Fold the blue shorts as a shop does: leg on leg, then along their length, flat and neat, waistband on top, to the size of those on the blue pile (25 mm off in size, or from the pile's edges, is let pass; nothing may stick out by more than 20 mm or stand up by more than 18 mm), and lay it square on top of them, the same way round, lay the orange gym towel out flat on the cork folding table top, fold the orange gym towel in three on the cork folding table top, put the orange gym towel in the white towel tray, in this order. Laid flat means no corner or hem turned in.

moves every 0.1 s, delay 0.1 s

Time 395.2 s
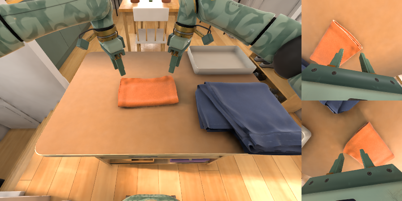C553 R523577349490599493456489411050e579533302 L468579344510599494445510583050e412527296 E500553

R498504474509483497500 L504504474508516503500
R498507474508484496500 L505507474508515505500
R498512473508484496500 L505512474508515505500e494500497
R498516473508484496500 L505515474508515505500e496503498
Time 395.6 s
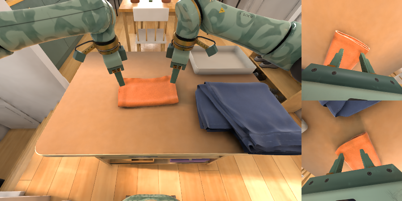C553 R523579338494600505479504402050e588535299 L471581334505600506466496594050e406528294 E500553

R499517474507485496500 L505517475507513505500
R499517477507487496500 L505517477506511505500
R499513483505491497500 L503513483504509503500
R499508489503494498500 L502508489503506502500
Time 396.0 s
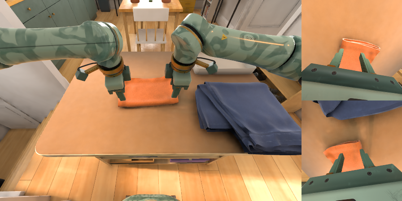C553 R522587327498599517502517401050e593538298 L473588323499599517486483598050e404530293 E500553

R499504494 L501504494
R500501498500499500500
hold
hold
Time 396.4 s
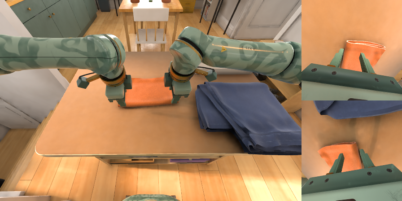C553 R522589324498598520508520402050e593539297 L473591320499598520492480598050e404531293 E500553

R500502499 L500502499
R500506499 L500505499
R500510499 L500510499
R500512499 L500512499
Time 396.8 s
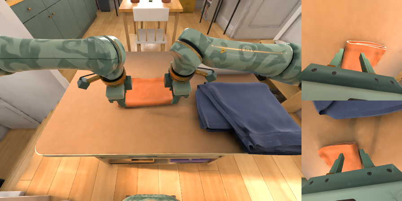C553 R522590324498598519508520402050e593540297 L473592320499598519492481598050e404532293 E500553

R500513499 L500512499
R500512499 L500512498
R500509499 L500509499
R500505500 L500505499
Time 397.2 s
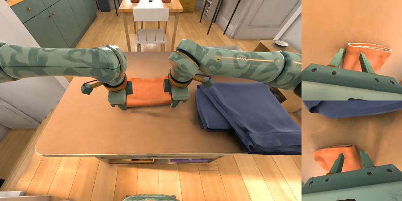C553 R522596324498598519508519402050e593543297 L473597320498598519492481598050e404536293 E500553

hold
hold
R500500499
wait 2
L500500499
R500501500 L500501499
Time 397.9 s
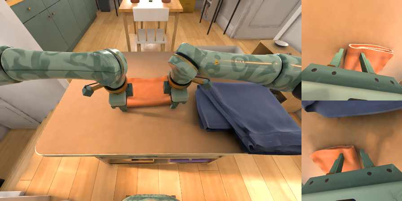C553 R522598324498598520508520402050e593544297 L473599320498598519492481598050e404537293 E500553

hold
R500501499 L500501500
hold
hold
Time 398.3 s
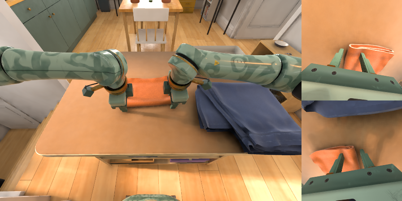C553 R522598324498598520508520402049e593545297 L473599320498598519492481598050e404537293 E500553

hold
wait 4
R500501501501500500495 L500501501501500500494
R500501502502500500489 L500501503502500500488
R500501503502500500500 L500501504504500500500
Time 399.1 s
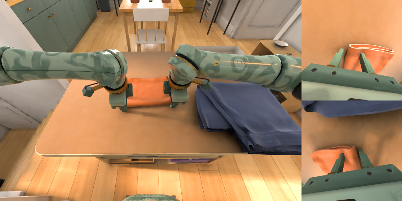C553 R522598325498598521508521403039e594545297 L473599320498598520492480598050e404537293 E500553

R500501504503500500493 L500501505505500500481
R500501504504500500500 L500502505505500500500
R500501504505500500495 L500502506505500500476
R500501504505500500500 L500502505505500500500
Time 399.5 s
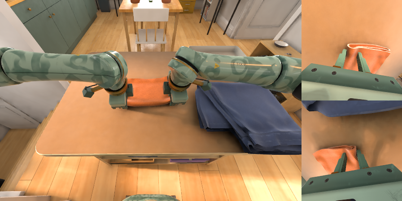C553 R522598326498597526508526404027e594545297 L473599321498597525492475596027e404537293 E500553

R500500503505500501494 L500500504506500500494
R500501504506500501500 L500500504507500500500
R500500503506500500495 L500500502507500501495
R500501504507500500500 L499501502507500501500
